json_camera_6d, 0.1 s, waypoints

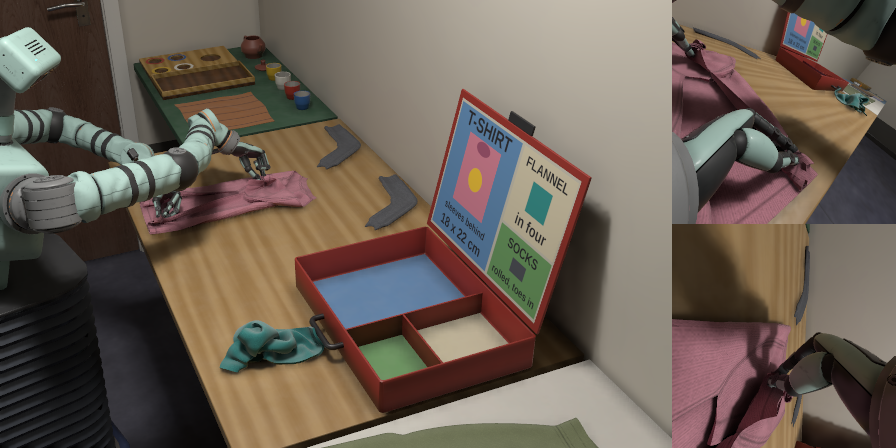R -187 -114 2286, 43 90 1, 74 -36 57, 0, tips 16 31 105, 14 42 105, 5 38 53. L -418 -22 2156, -7 80 -59, -99 -13 -7, 0, tips 12 -30 105, 18 -41 105, 3 -40 105. Base. Camera 1882, -2 -86 -51
{"right": {"position": [-0.187, -0.114, 2.286], "rotation": [-0.522, 0.238, 0.819, 0.738, -0.355, 0.574], "gripper": 0.000, "thumb": [0.016, 0.031, 0.105], "index": [0.014, 0.042, 0.105], "middle": [0.005, 0.038, 0.053]}, "left": {"position": [-0.418, -0.022, 2.156], "rotation": [0.138, -0.582, -0.801, -0.988, -0.135, -0.072], "gripper": 0.000, "thumb": [0.012, -0.030, 0.105], "index": [0.018, -0.041, 0.105], "middle": [0.003, -0.040, 0.105]}, "base": [0.000, 0.000, 0.000]}

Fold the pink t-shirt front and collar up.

{"right": {"position": [-0.187, -0.116, 2.290], "rotation": [-0.542, 0.249, 0.802, 0.714, -0.367, 0.596], "gripper": 0.001, "thumb": [0.019, 0.070, 0.080], "index": [0.023, 0.005, 0.078], "middle": [0.005, 0.037, 0.053]}, "left": {"position": [-0.419, -0.022, 2.156], "rotation": [0.139, -0.576, -0.806, -0.988, -0.137, -0.073], "gripper": 0.000, "thumb": [0.018, -0.071, 0.080], "index": [0.014, -0.015, 0.089], "middle": [0.005, -0.029, 0.097]}, "base": [0.000, -0.001, 0.000]}
